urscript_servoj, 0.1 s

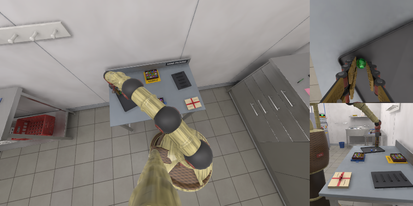R joints -60 64 20 44 0 52 39, 421 678 35, -1 -1 -100, 35 -94 1, 22. Torso joints 414. Base. Camera 32 217 998, 35 8 -93, 24 -97 1
servoj([-1.0467, 1.1164, 0.3549, 0.7722, 0.0024, 0.9022, 0.6890])
rq_move(212)
set_torso([0.414])
set_base([0.000, 0.000, 0.0000])

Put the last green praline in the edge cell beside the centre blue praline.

servoj([-1.0399, 1.0347, 0.3842, 0.8369, 0.0025, 0.8896, 0.6823])
rq_move(217)
set_base([0.000, 0.000, 0.0003])
